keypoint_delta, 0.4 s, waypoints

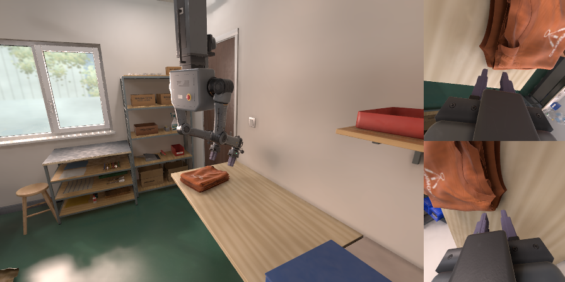R 147 670 1617, -31 90 -31, 63 44 64, 30. L -7 670 1767, -31 90 -31, -63 -44 -64, 31. Base. Camera 1587, 0 27 96, 100 2 0

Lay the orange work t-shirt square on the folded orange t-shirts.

R487444487529526530535507535 L487445488530526529535507534
